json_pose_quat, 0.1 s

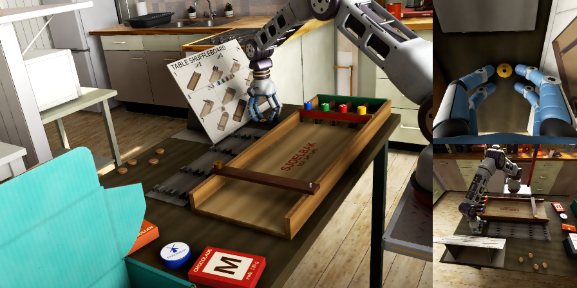R 928 -286 18, -1 0 -100, 100 -1 -1, 35, tips 18 -25 146, 18 26 146, -18 25 146, -18 -25 146. Base. Camera 227 961 543, 55 -74 -39, -82 -55 -12
{"arm": {"position": [0.928, -0.286, 0.018], "rotation": [0.003, -0.711, -0.703, 0.003], "gripper": 0.035, "thumb": [0.018, -0.025, 0.146], "index": [0.018, 0.026, 0.146], "middle": [-0.018, 0.025, 0.146], "ring": [-0.018, -0.025, 0.146]}, "base": [0.000, 0.000, 0.000]}

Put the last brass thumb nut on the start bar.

{"arm": {"gripper": 0.031, "thumb": [0.018, -0.022, 0.146], "index": [0.018, 0.023, 0.146], "middle": [-0.018, 0.022, 0.146], "ring": [-0.018, -0.022, 0.146]}}
